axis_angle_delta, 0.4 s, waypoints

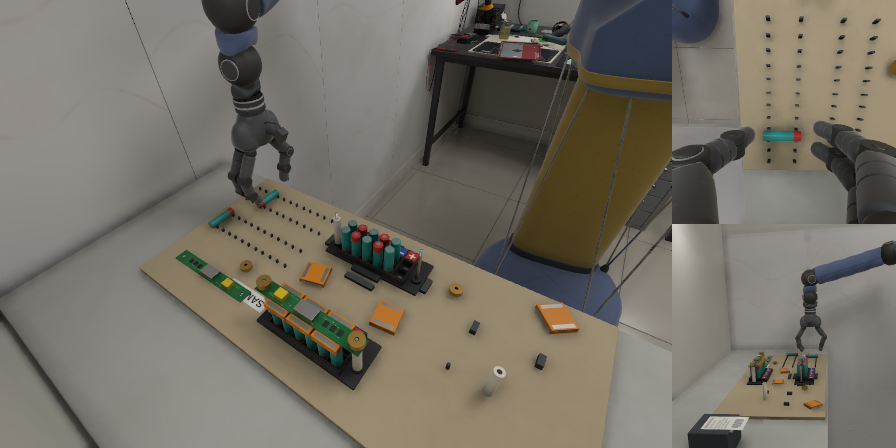R 661 -772 75, 1 1 -100, 98 -19 1, 75, tips 0 -49 177, 15 48 178, -15 48 178. Base. Camera 1147 -312 529, -64 -37 -67, -46 88 -5

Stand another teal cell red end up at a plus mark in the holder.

position: -0.8 -2.4 -1.6; rotation: -0.09 -0.05 -0.99 7.8; thumb: 0.0 0.0 0.0; index: 0.0 0.0 0.0; middle: 0.0 0.0 0.0
base: 0.0 0.0 0.0
